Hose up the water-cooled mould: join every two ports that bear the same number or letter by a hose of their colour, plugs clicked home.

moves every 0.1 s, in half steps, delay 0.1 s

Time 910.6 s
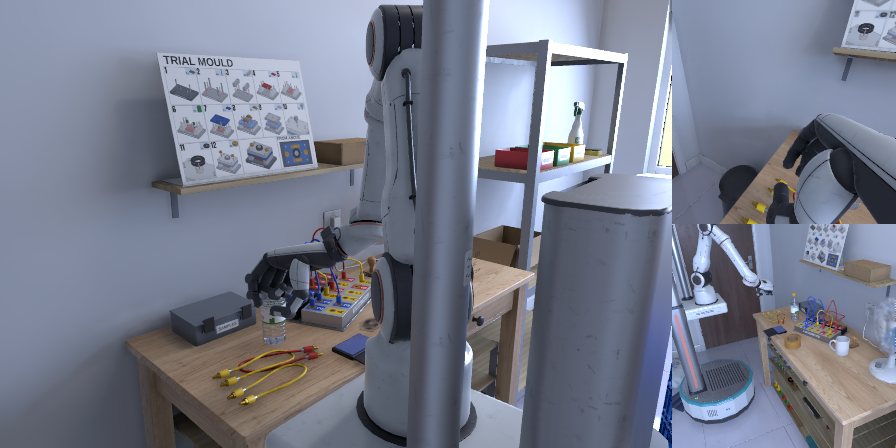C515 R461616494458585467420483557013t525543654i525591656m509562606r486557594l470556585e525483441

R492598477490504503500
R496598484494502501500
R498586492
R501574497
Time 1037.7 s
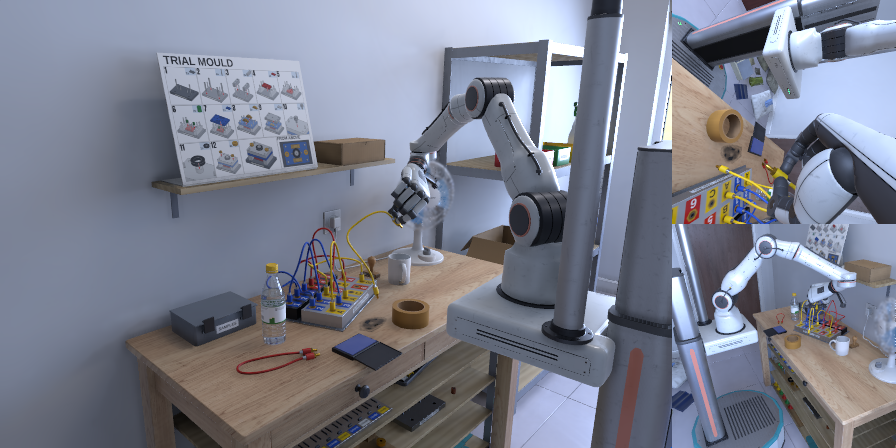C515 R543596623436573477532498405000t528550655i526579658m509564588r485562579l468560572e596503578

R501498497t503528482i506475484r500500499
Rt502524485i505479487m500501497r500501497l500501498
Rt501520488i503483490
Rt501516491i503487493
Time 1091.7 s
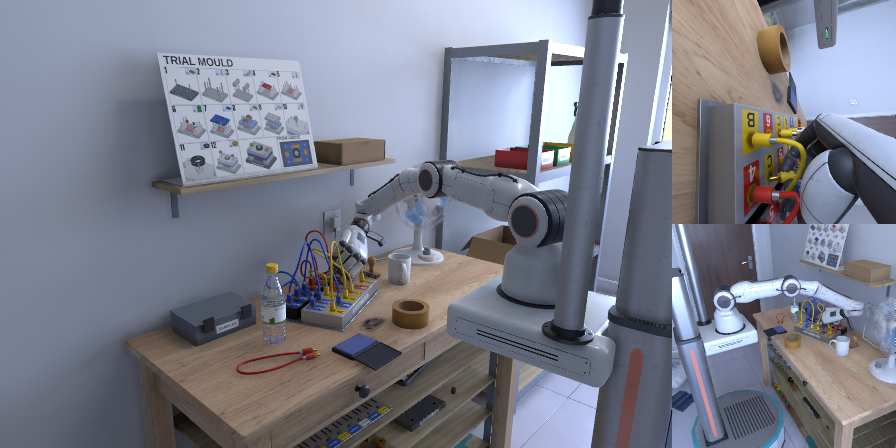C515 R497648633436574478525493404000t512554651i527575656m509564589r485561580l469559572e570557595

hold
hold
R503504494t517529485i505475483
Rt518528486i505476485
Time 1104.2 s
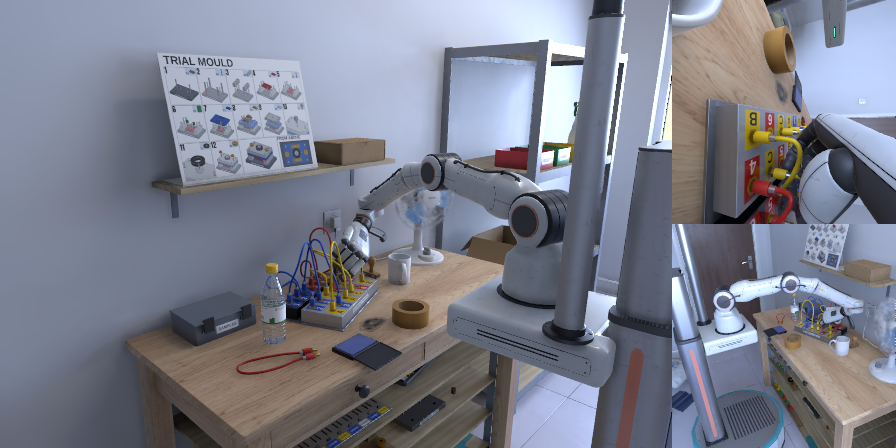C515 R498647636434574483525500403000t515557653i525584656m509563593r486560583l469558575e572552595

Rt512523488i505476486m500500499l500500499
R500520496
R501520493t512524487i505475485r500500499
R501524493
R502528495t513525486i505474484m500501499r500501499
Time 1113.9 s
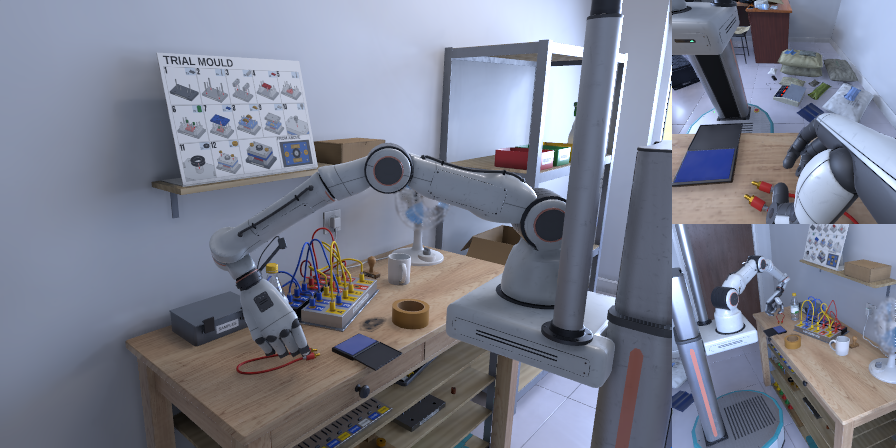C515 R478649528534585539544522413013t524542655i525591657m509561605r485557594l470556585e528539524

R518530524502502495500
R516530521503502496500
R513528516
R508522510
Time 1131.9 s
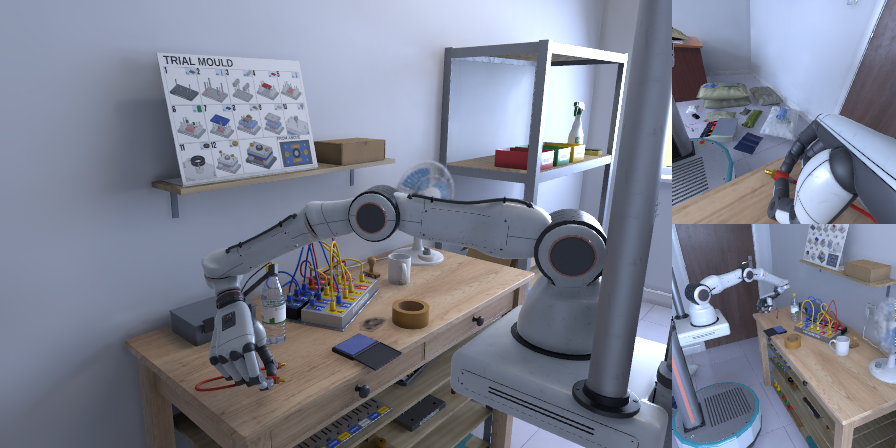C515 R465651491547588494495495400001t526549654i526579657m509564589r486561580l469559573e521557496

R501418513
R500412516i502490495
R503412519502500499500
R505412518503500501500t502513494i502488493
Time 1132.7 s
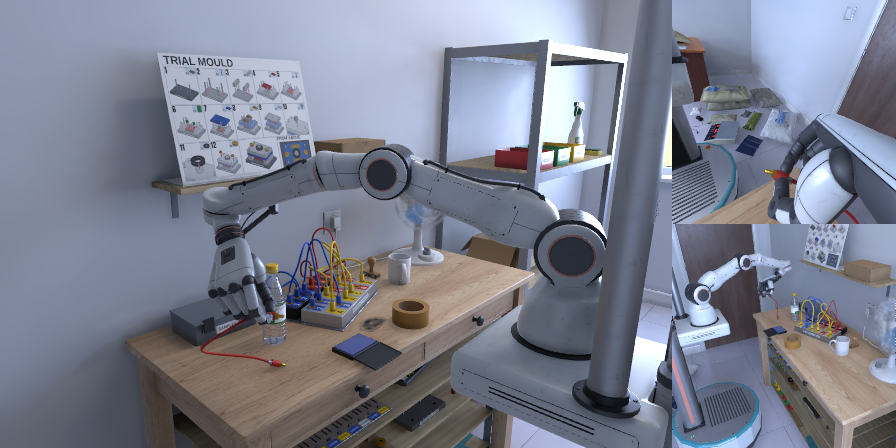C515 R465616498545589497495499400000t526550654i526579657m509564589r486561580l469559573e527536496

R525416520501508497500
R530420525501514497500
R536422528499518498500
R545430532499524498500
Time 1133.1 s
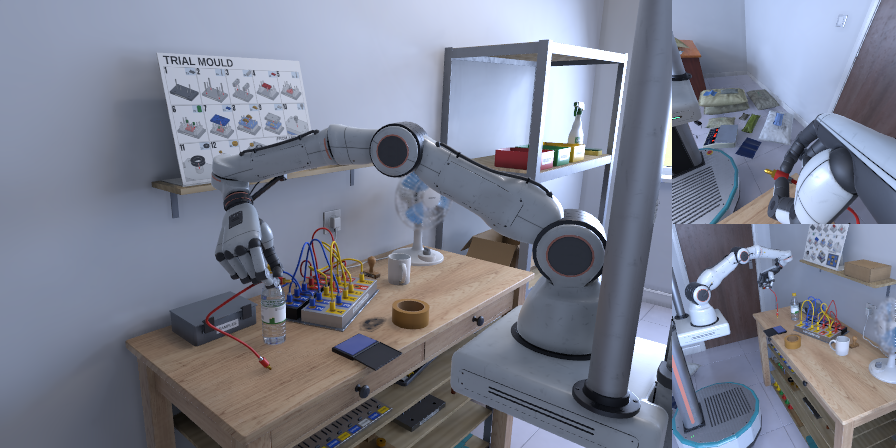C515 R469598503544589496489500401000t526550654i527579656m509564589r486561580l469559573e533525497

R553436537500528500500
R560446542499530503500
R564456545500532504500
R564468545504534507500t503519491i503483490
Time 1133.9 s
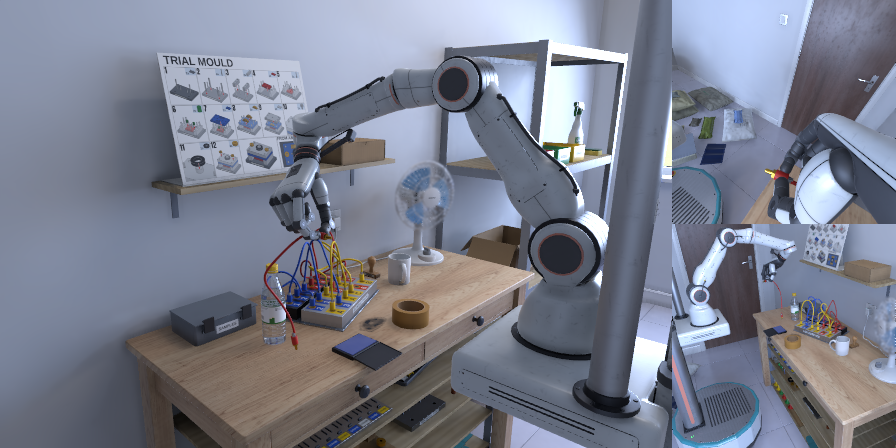C515 R492579519530593481446500416000t526550654i527579656m509564589r486561580l469559573e564495499

R550490541514528517500
R550492541516528516500
R549492539518526515500
R546494538520526516500
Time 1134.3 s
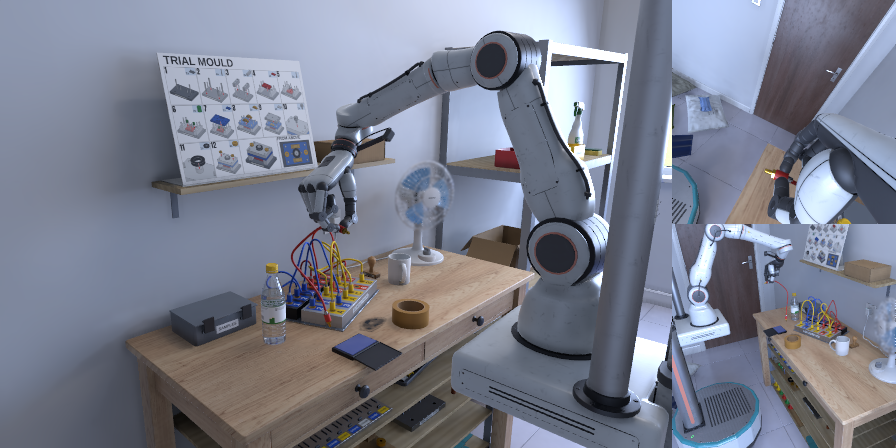C515 R503578529514598485429499430000t526550654i527579656m509564589r486561580l469559573e580485492

R545496539522526515500
R543498540523524513500
R544500542524524514500
R540500544526524513500
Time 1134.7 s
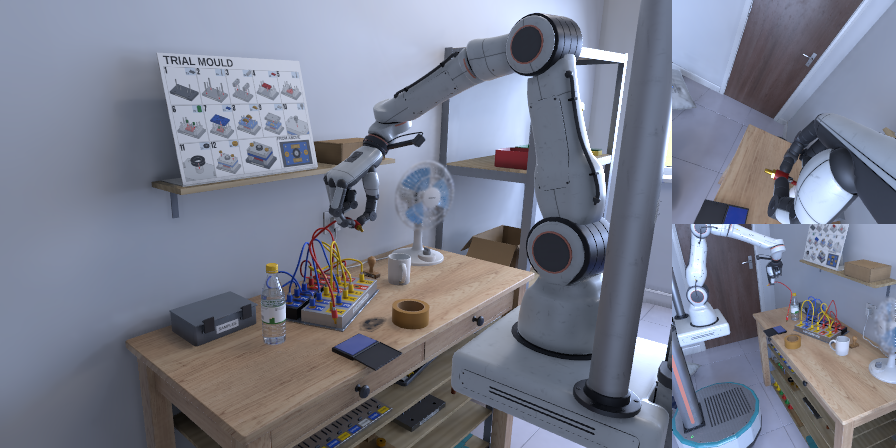C515 R511578538501600498416500446000t526550654i527579656m509564589r486561580l469559573e592480482

R539502547526524511500
R537504550526522511500
R536506553528520510500
R534508557530520509500
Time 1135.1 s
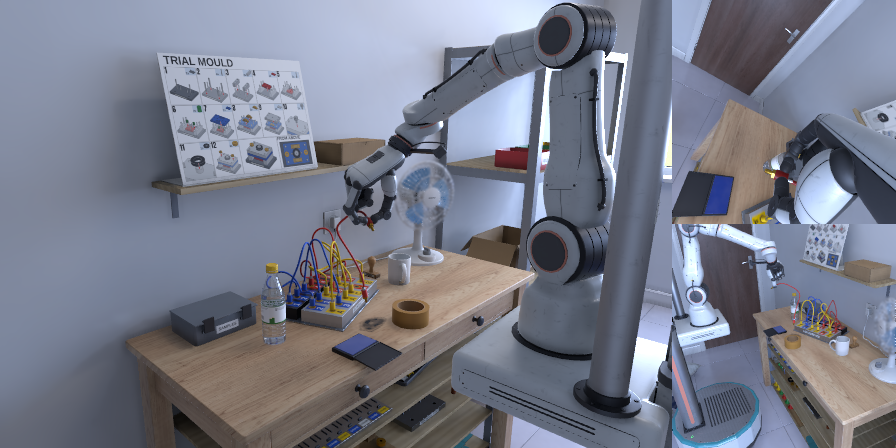C515 R519579550493598517408499462000t526550654i527579656m509564589r486561580l469559573e600478473

R530510563533520509500
R529516569532516508500
R525520571529512507500
R521522571525508504500
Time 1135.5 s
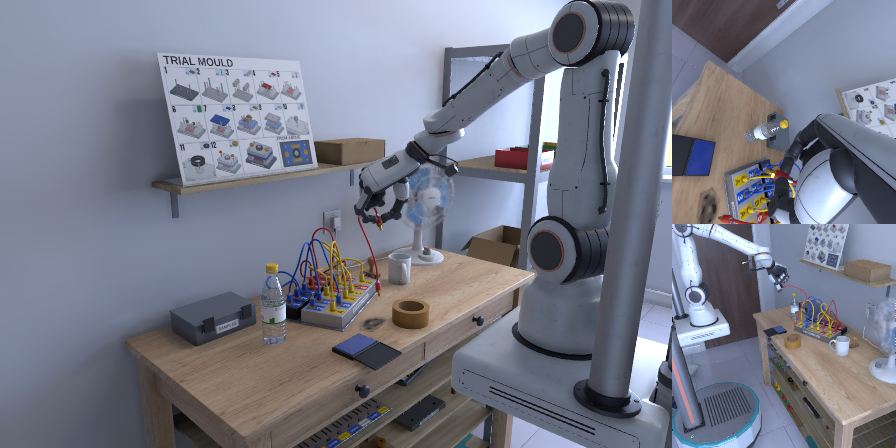C515 R526581565490592539403500475000t526550654i527579656m509564589r486561580l469559573e603478468

R520524569523504504500
R512524564520500503500
R509524559515500503500
R505520550510500501500
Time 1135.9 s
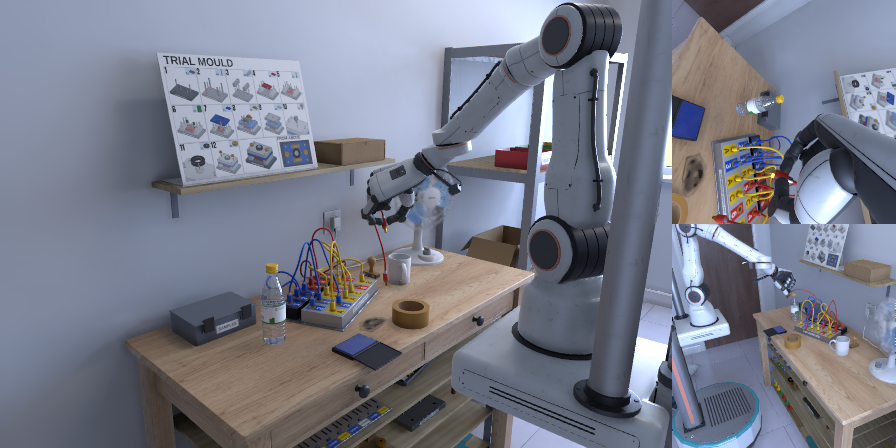C515 R530587581488584553402500478000t526550654i527579656m509564589r486561580l469559573e601478474

R504516541505500502500
R501514531
R501510522503500501500t503519490i502482490l500500499
R502504512t503517491i502484491m500500499
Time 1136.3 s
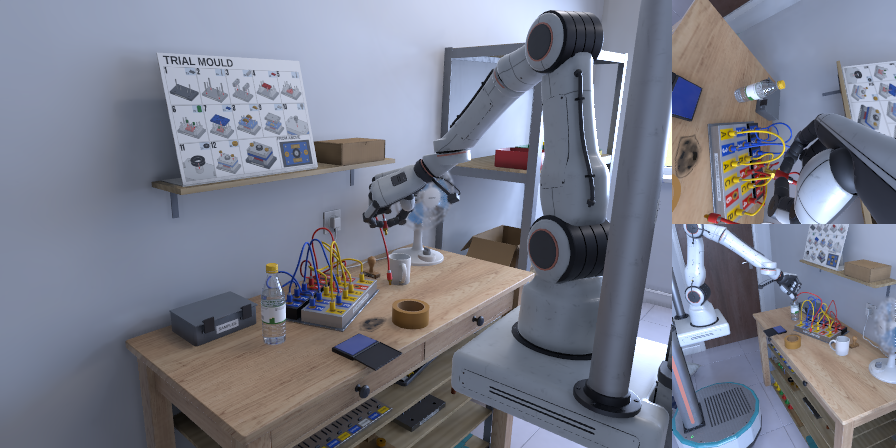C515 R531591590487581557402500479000t526550654i527579656m509564589r486561580l469559573e598480483

Rt503513494i500488494m500501498r500501498l500501499
Rt502509496i499491496
Ri501492496r500500499
Rm500500501r499500500
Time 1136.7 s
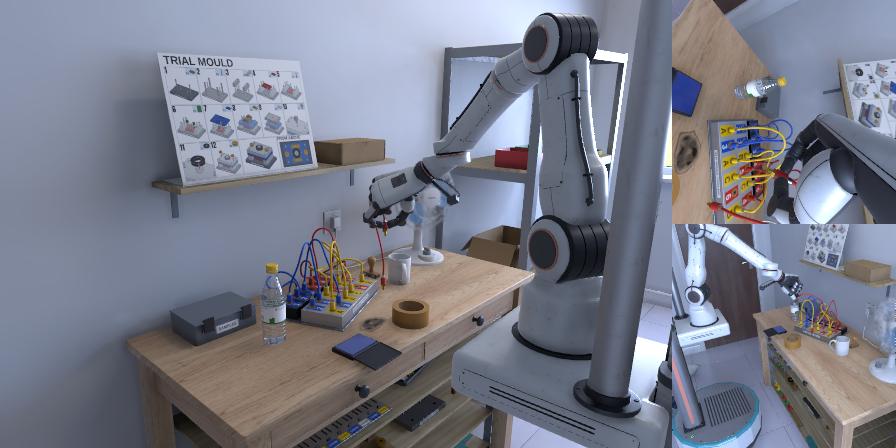C515 R532591592487581557402500479001t527550654i526579657m509565587r486562578l468560571e598480484

hold
R499498498
R498498496
hold
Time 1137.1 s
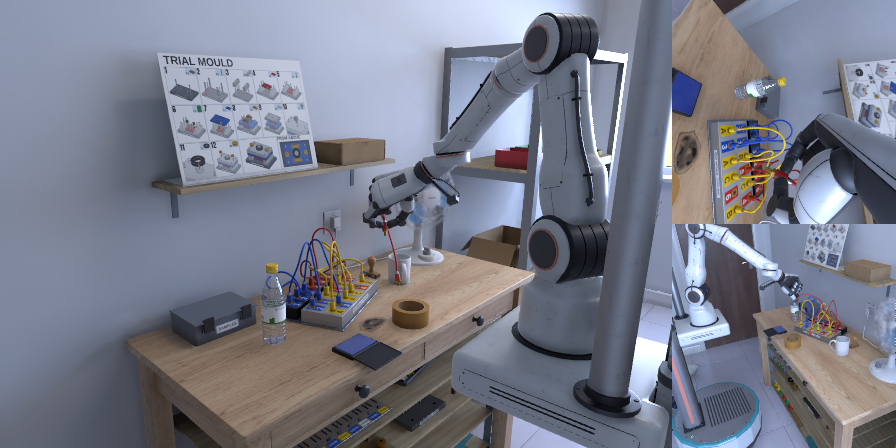C515 R531591592487581557402500479001t528550654i526579657m509565588r485562578l468560571e598480484

hold
hold
hold
hold
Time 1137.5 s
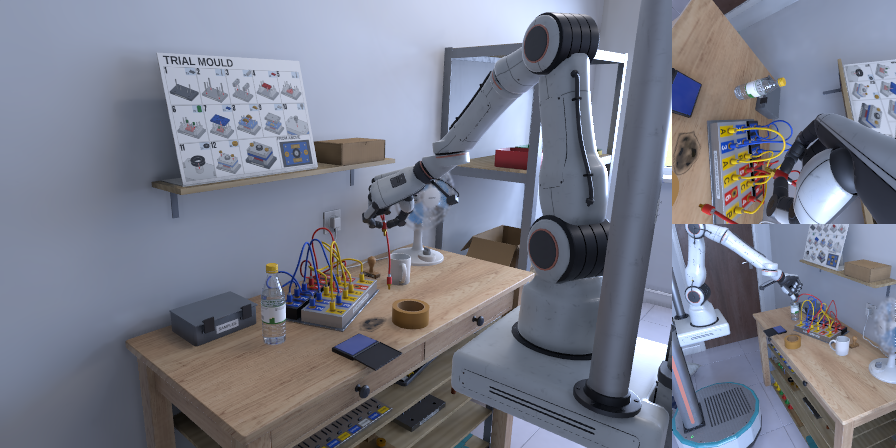C515 R531591592487581557402500479001t528550654i526579657m509565588r485562578l468560571e598480484

hold
hold
hold
hold
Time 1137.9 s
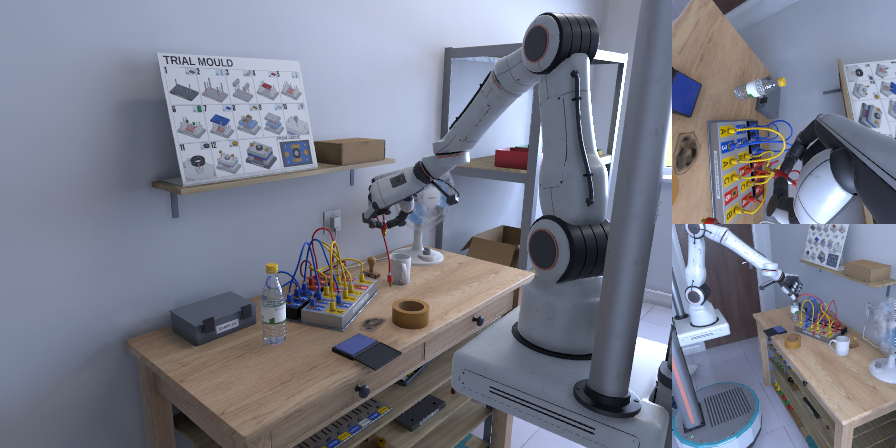C515 R531591592487581557402500479001t528550654i526579657m509565588r485562578l468560571e598480484

hold
hold
hold
hold
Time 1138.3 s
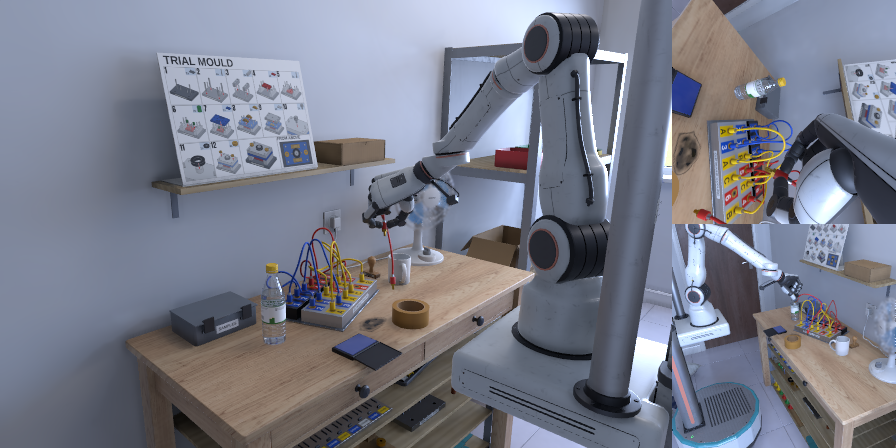C515 R531591592487581557402500479001t528550654i526579657m509565588r485562578l468560571e598480484

hold
hold
hold
hold
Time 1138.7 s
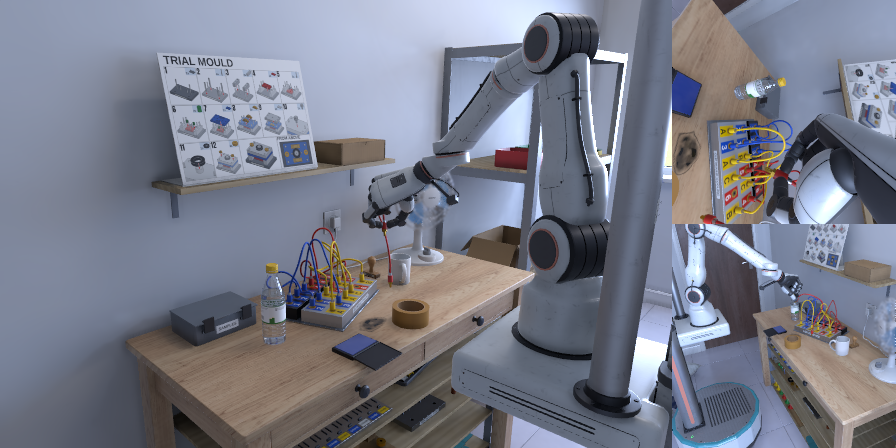C515 R531591592487581557402500479001t528550654i526579657m509565588r485562578l468560571e598480484

hold
Rt500509496r500500501l501499501
hold
hold
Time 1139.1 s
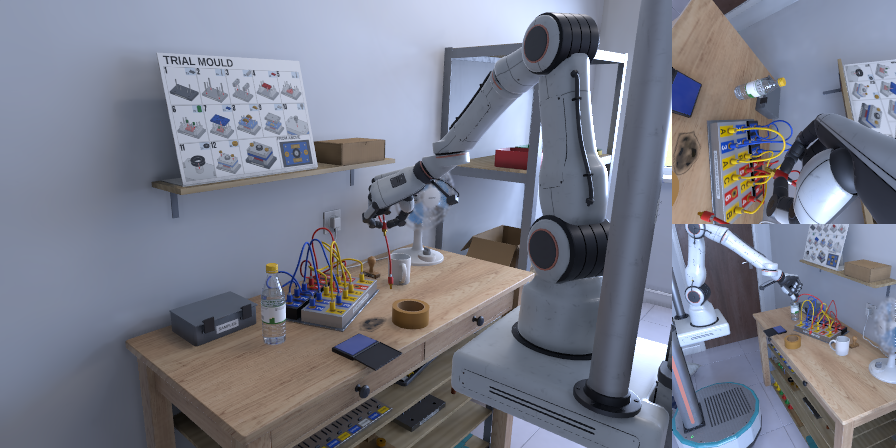C515 R531591592487581557402500479001t528550654i526579657m509565588r485562579l468560571e598480484

hold
hold
hold
hold
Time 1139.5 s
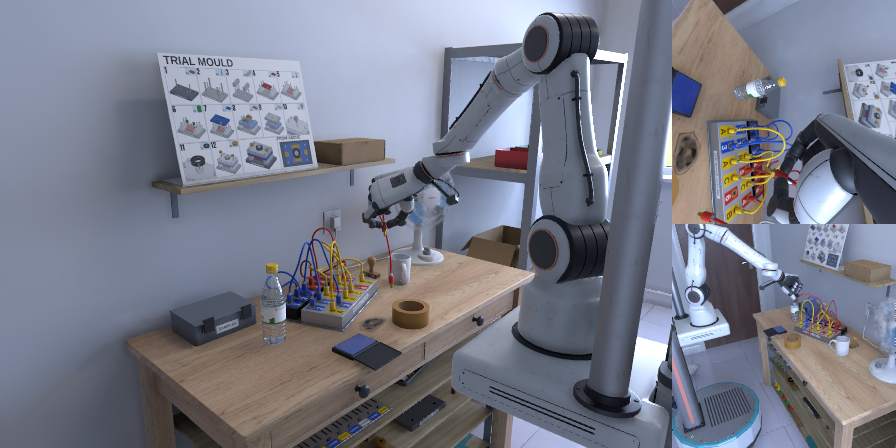C515 R531591592487581557402500479001t527550654i526579657m509565588r485562579l468559572e598480484

hold
hold
hold
hold
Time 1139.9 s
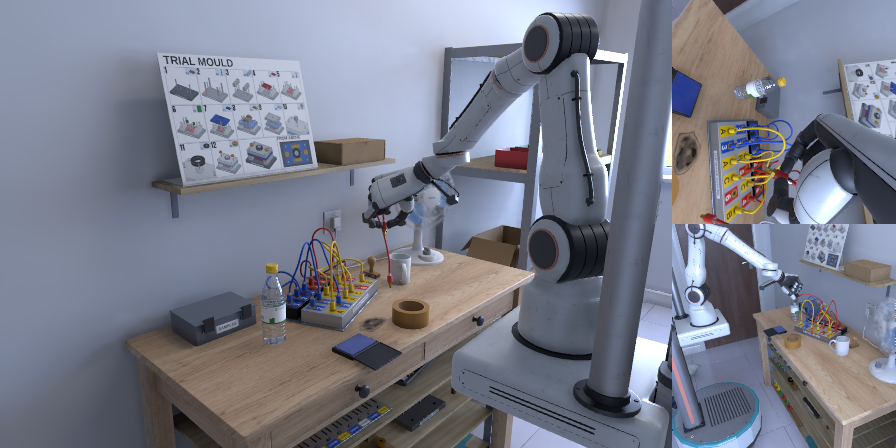C515 R531591592487581557402500479001t527550654i526579657m509565588r485562579l468559572e598480484

hold
hold
hold
hold
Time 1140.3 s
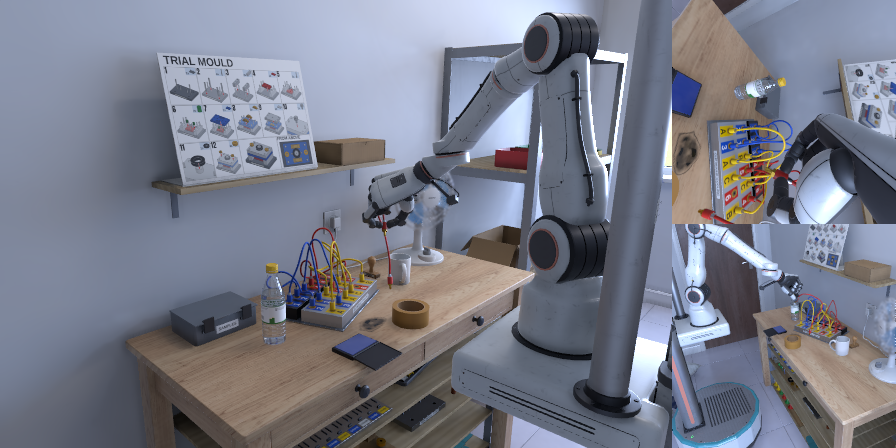C515 R531591592487581557402500479001t527550654i526579657m509565588r485562579l468559572e598480484

hold
hold
hold
hold
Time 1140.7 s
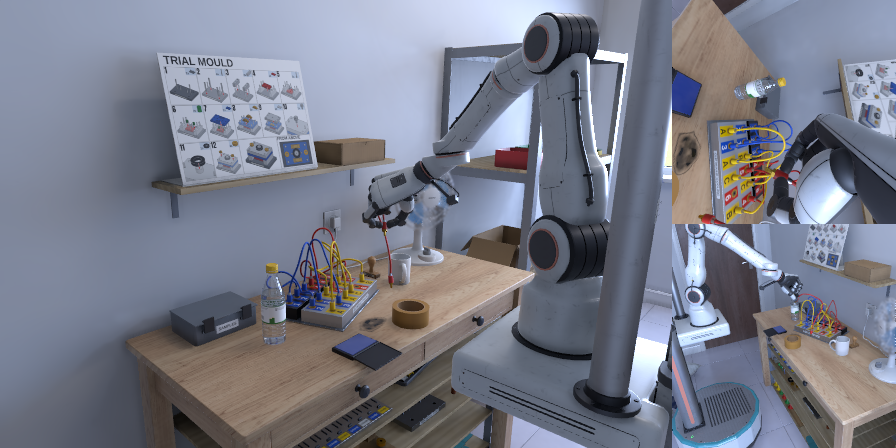C515 R531591592487581557402500479001t527550654i526579657m509565588r485562579l468559572e598480484

hold
hold
hold
hold
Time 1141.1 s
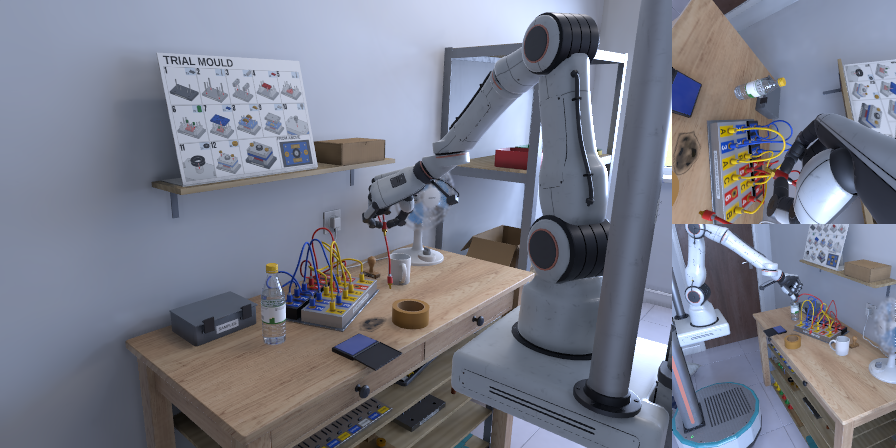C515 R531591592487581557402500479001t527550654i526579657m509565588r485562579l468559572e598480484

Rt499509496i501490494
hold
hold
hold
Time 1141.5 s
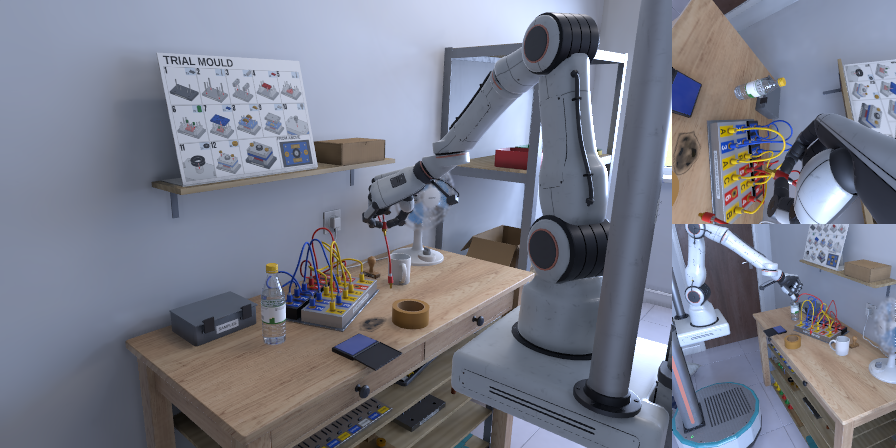C515 R531591592487581557402500479001t526550654i526579657m509565588r485562579l468559572e598480484

hold
hold
hold
hold
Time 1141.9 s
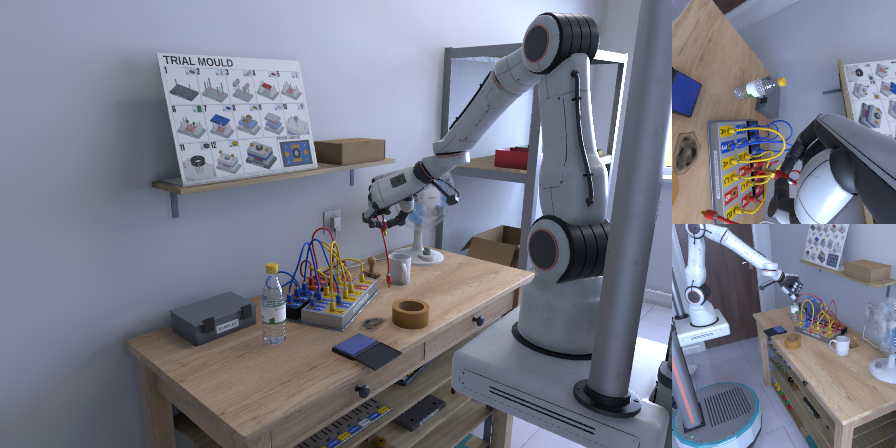C515 R531591592487581557402500479001t526550654i526579657m509565588r485562579l468559572e598480484

hold
hold
hold
hold
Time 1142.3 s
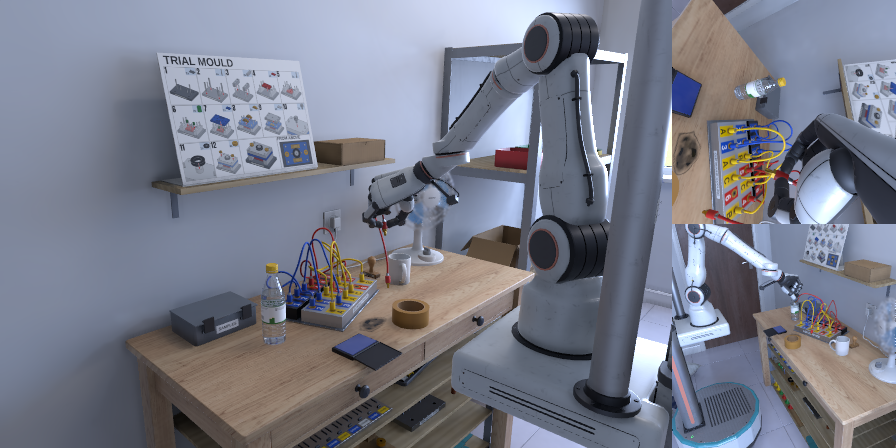C515 R531591592487581557402500479001t526550654i526579657m509565588r485562579l468559572e598480484

hold
hold
hold
hold
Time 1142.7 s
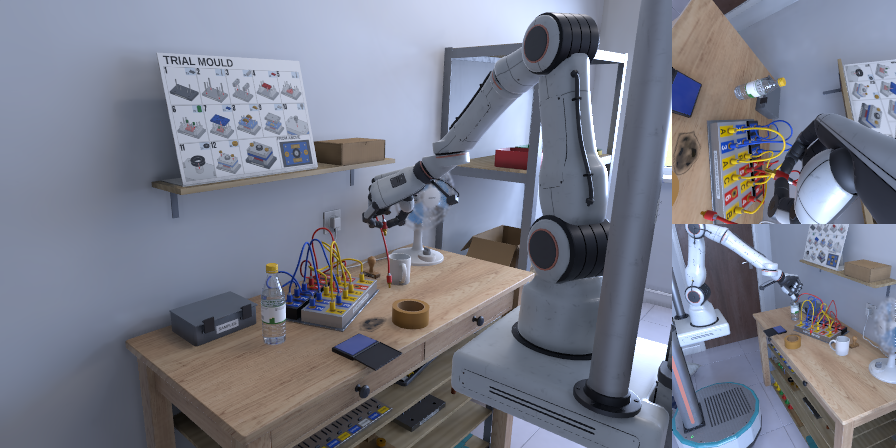C515 R531591592487581557402500479001t526550654i526579657m509565588r485562579l468559572e598480484

hold
hold
hold
hold
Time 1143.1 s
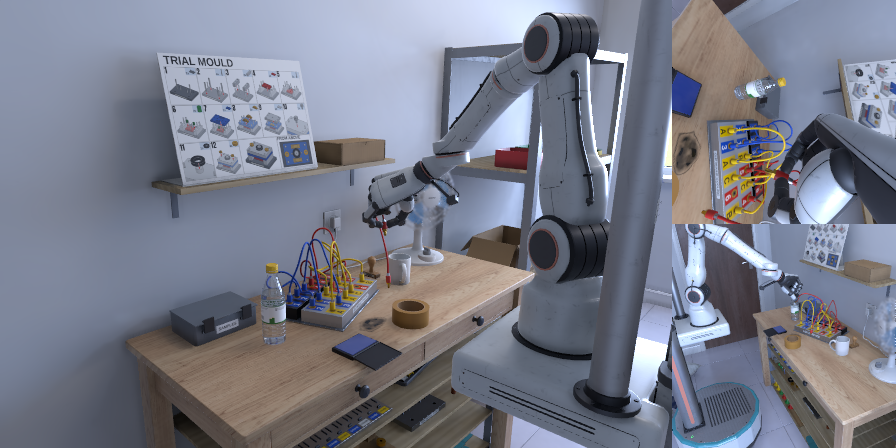C515 R531591592487581557402500479001t526550654i526579657m509565588r485562579l468559572e598480484

hold
R499508487
R498518471
R497530465
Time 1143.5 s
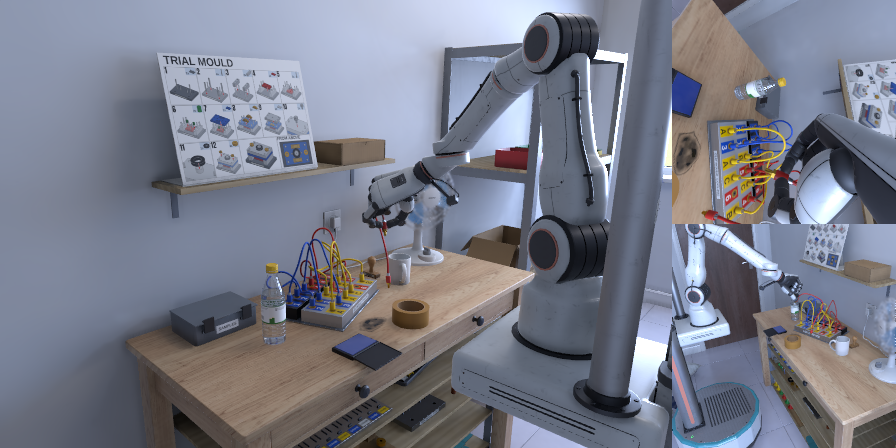C515 R531592591487581557402500479001t526550654i526579657m509565588r485562579l468559572e598480484

R497540465
R498550471i502491495
R500554484t501510496i502490495
R505550509t501509496i502491495
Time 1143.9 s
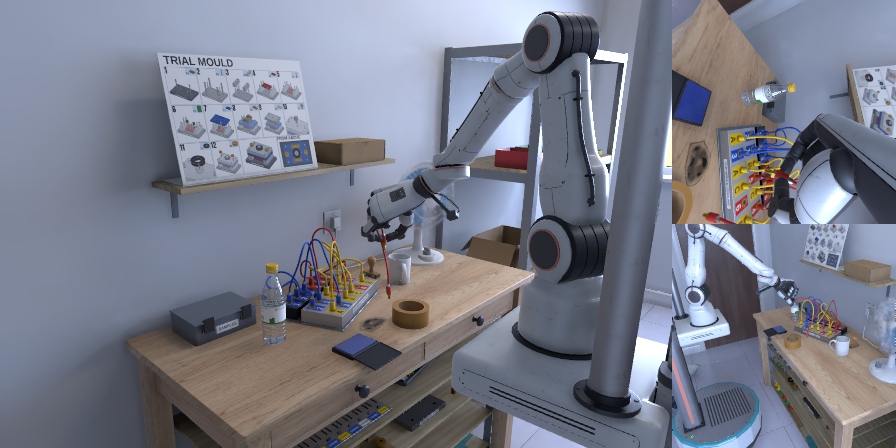C515 R530601584487581558402500479001t526550654i526579657m509565588r485562579l468559572e597480484

R508542532
R511530549t501510496i502490495
R511522553
R510514556503500501500
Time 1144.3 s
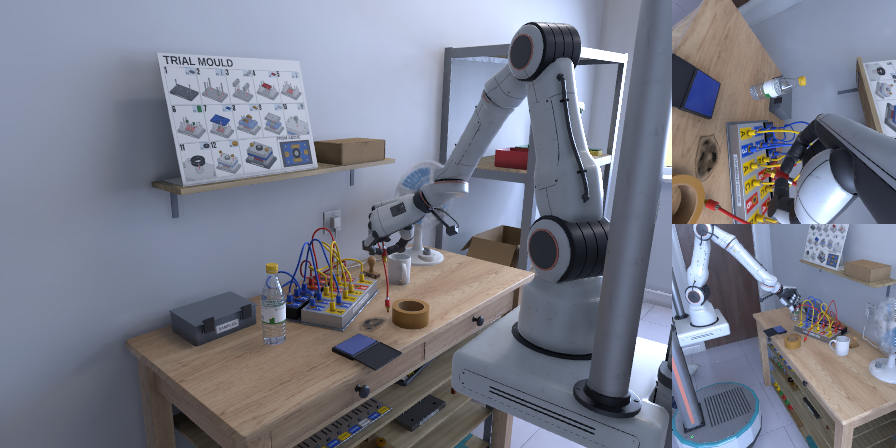C515 R531610590487581557402500479001t526550654i526579657m509565588r485562579l468559572e595483494

R509512557504500500500
R509510557509502500500t501511495i502489494
R509508554512504500500t501510495i502490494
R507508553513504502500t501512494i502488493
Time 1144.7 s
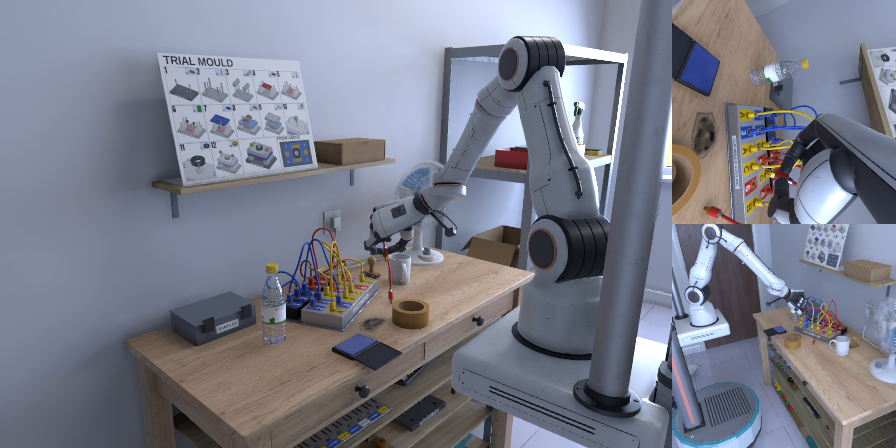C515 R533614603487579560402500479001t526550654i527579657m509565588r485562579l468559572e593488505

R506508556514504504500t501514494i502486492
R503510555514504504500t501516492i502484490
R501512556513504502500t502519491i503482489
R497516552513502502500t502521489i504481488
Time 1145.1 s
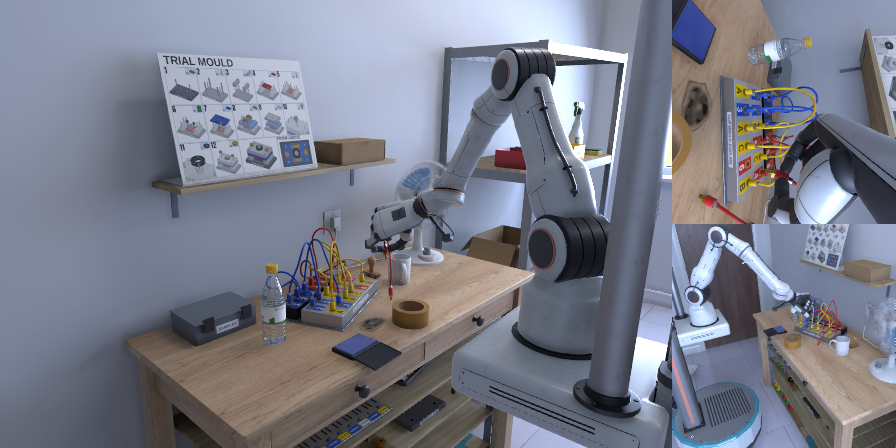C515 R534616616487573567402500482001t526550654i526579656m509565588r485562579l468559572e592492512

R490520549510502501500
R479528541507502501500
R469534531505502502500t503520490
R463536516
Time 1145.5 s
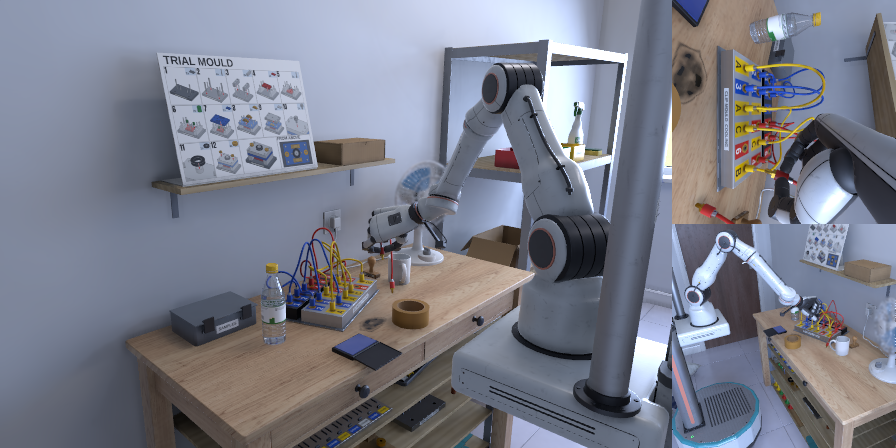C515 R532621628488569571401500483000t526550654i527579656m509565588r485562579l468559572e590499521

R458538507503500501500
R455540504
R456538504
R458536507
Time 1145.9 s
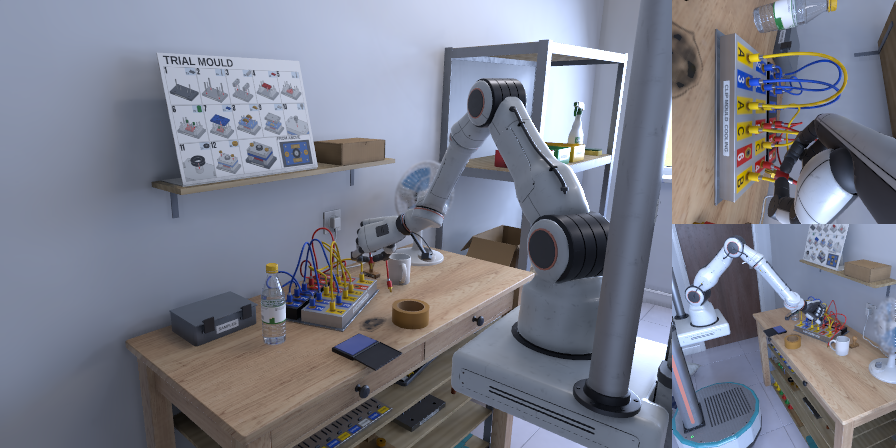C515 R523630631488568572401500484000t526550654i527579656m509565588r485562579l468559572e584506527

R461534512
R468530513
R478526510t501521490i503479488
R488522507t501520491i503480489r500500499
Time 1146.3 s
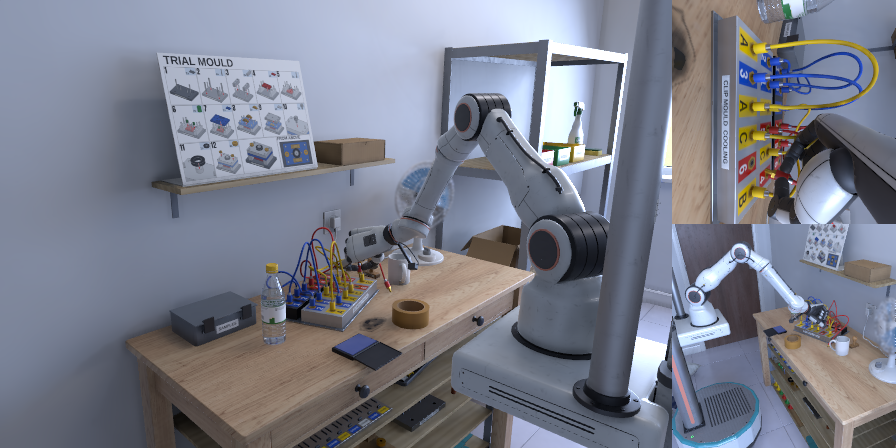C515 R515638634488568572401500484000t526550654i527579656m509565588r485562579l468559572e579514532

R493520504t500516492i502483491l501501500
R496512502t501515493i502485492
Rt501517492i500483490
Rt502520490i498481489
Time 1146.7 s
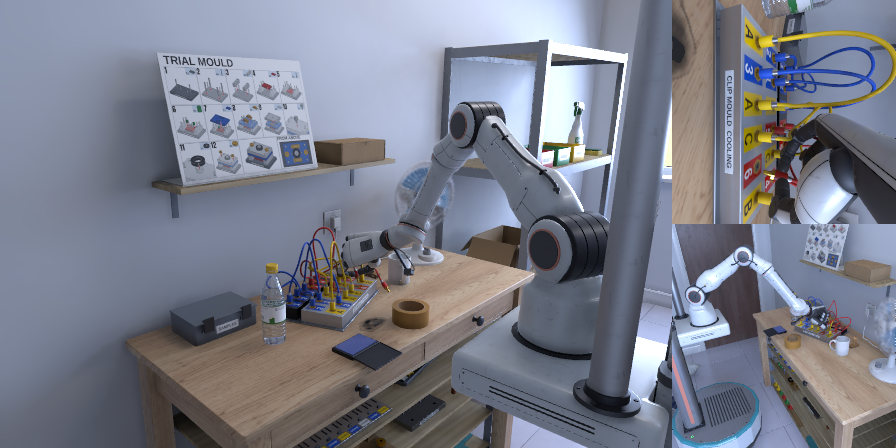C515 R513642636488568572401499484000t524550655i532578657m509565588r486562579l469560572e578517534

Rt503522489i499479488
Rt504523488i499479487
Rt505524488i503478486
Rt504522489i504479487
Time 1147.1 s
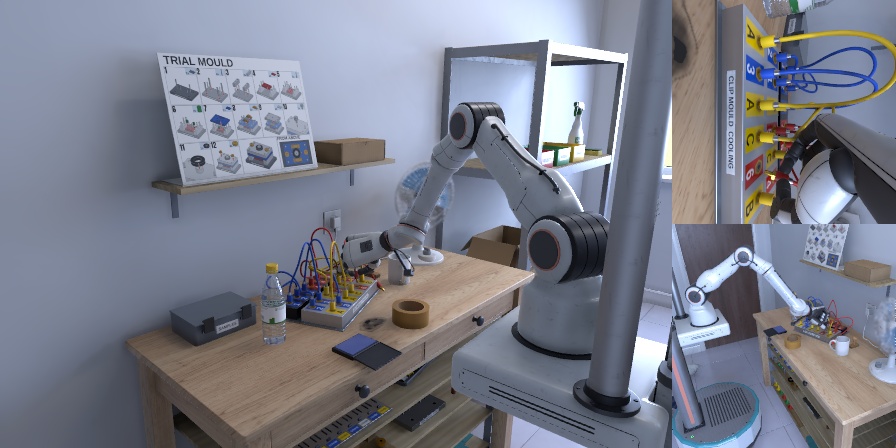C515 R513643636488568572401500484000t523550655i526578657m509565588r486562579l469560572e578518534

Rt503518492i503483490m500500499r500500499l500500499
Rt503513494i503487493m500500498r500501498
Rt503514493i500486492m500500499r500500499
Rt503516493i497486492m500500501
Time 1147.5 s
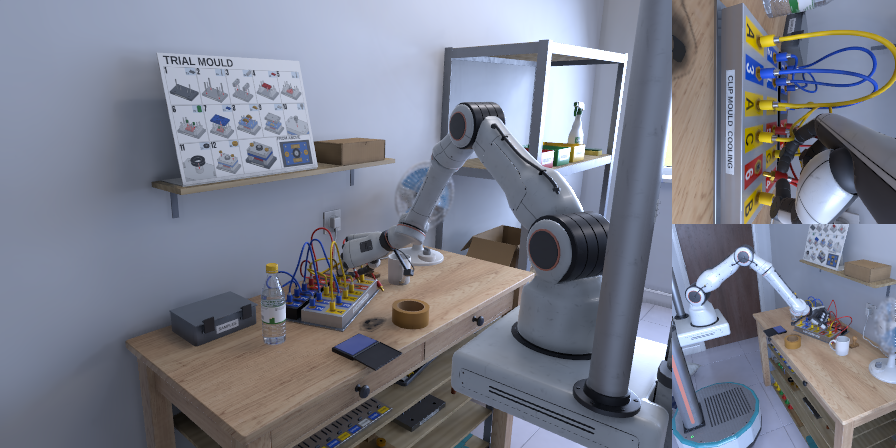C515 R513642636488568572401500484000t523550655i532577657m510565587r486562578l468560571e578518534

Rt503517492i500484491r500500501l501500501
Rt503519491i502482489
Rt503518492i503483490
Rt504519491i503482489
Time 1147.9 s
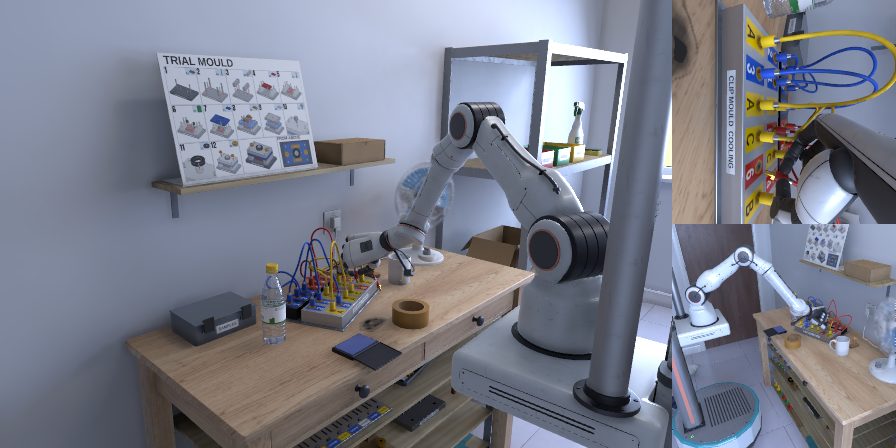C515 R513643636488568572401500484000t523550655i527578658m509565588r486562579l468560572e578518534

Rt504517492i504483490
Rt503513494i503487493m500500499r499500499l500500499
Rt502512495i502488494l501500500
R501500497m500499500
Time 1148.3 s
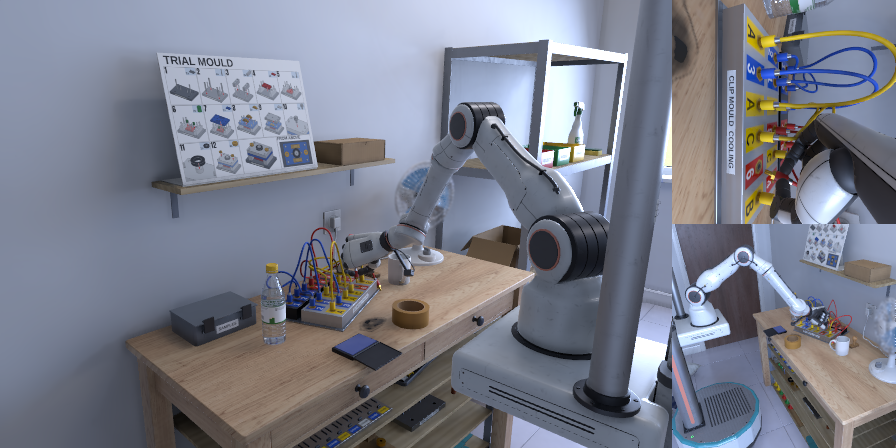C515 R513643636488568572401500484000t524550655i526578658m510565588r486562579l468560572e578518534

R499504494t502513494i502487493
R498506492t502512494i502488493m500500501
R498506492t503515493i503486492r500500501
R502504495t503517492i504484490
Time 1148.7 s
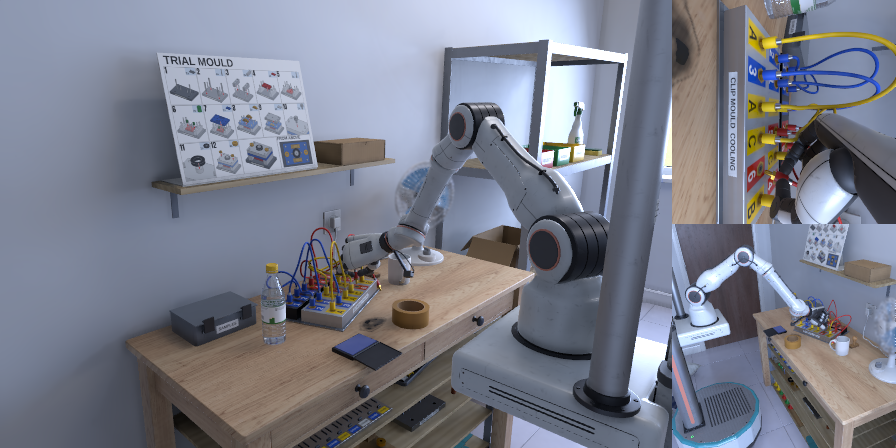C515 R512644635488568572401500484000t523550655i526578658m510564588r485562578l468560571e577518534

Rt503519491i504482489
Rt503521489i500480487
Rt505523488i497480488
Rt505524487i504477485
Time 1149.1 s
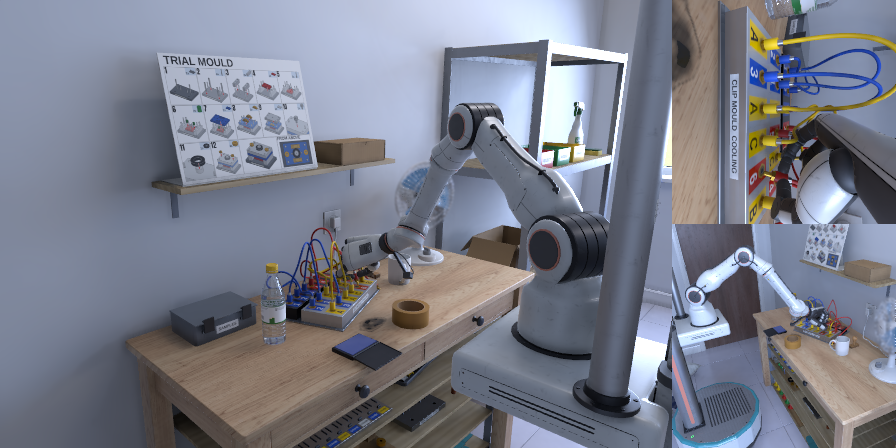C515 R512644634488568572401500484000t522550655i527578658m510564589r485562579l469560572e577518534

hold
Ri505477485
hold
hold
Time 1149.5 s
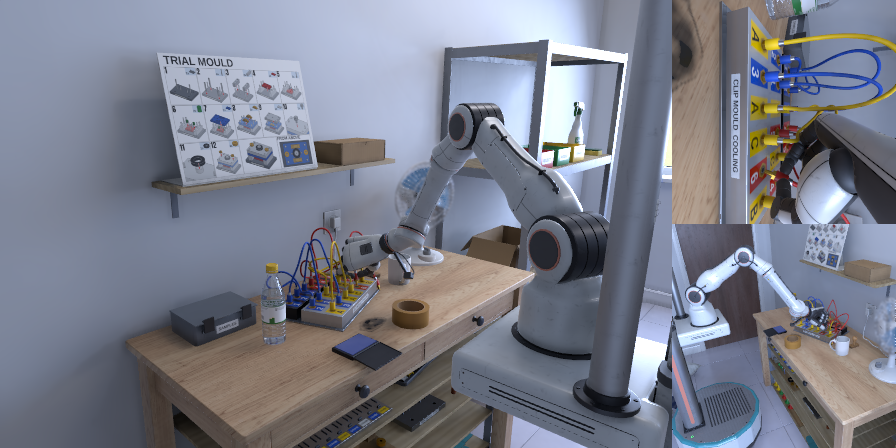C515 R513644634488568572401500484000t523550655i526578658m510564589r485562579l469560572e577518534

hold
hold
R501502497
R500506496
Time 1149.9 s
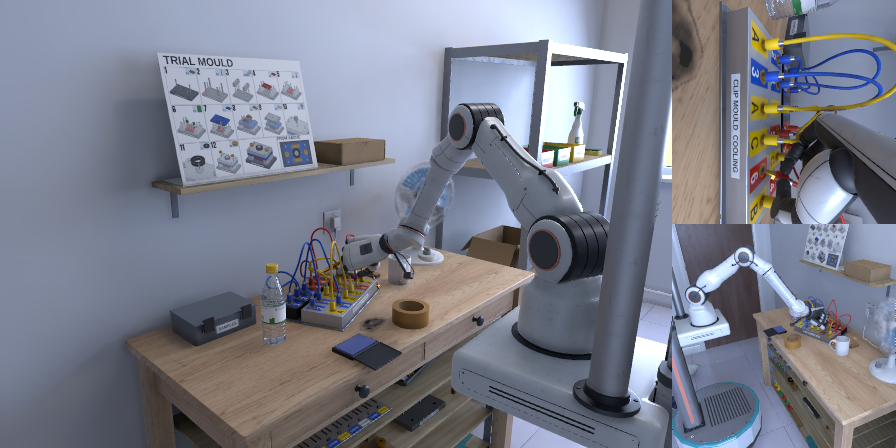C515 R513644634488568572401500484000t523550655i526578658m510564589r485562579l469560572e577518534

R500508496
R502508495
hold
hold
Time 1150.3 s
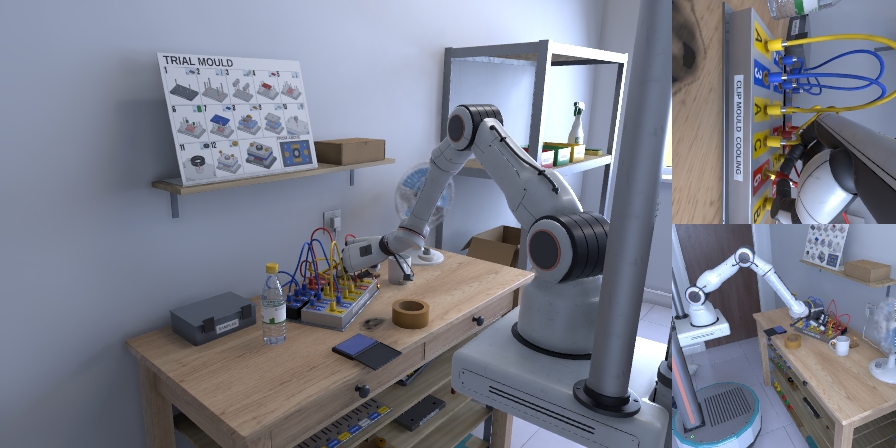C515 R512646634488568572401499484000t523550655i526578658m510564589r485562579l469560572e577519535

hold
R503502494
R503502489t505522489i505478487
R505502488
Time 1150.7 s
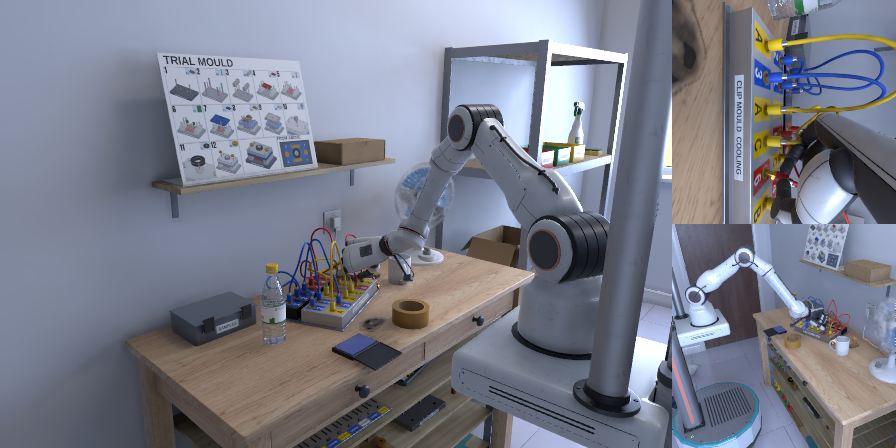C515 R513646634488568572401499484000t522550655i526578658m510564589r485562579l469560572e577519535

R504502486t505521489i505479487
hold
hold
R503504494t504520490
